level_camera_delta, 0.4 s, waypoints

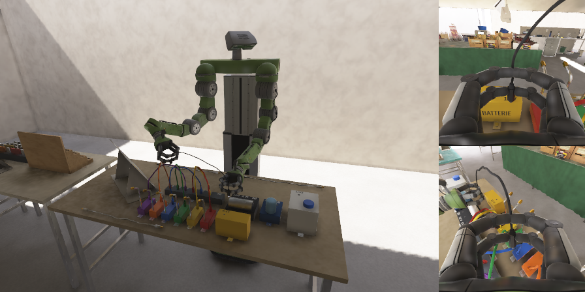R -251 528 1132, 51 48 -72, -82 0 -58, 0, tips 19 -6 129, 18 4 129, -18 12 129, -18 -12 130. L 21 632 1007, -33 3 -94, -94 -1 33, 0, tips 19 6 130, 18 -4 130, -18 -12 130, -18 11 130. Base. Camera 827, -1 38 93, 100 3 0

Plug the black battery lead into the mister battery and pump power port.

R627500456544499528500t500516488i500474478m500473481r500527481 L493503475499499502500t500484487i500526478m500527480r500473479 B500500500
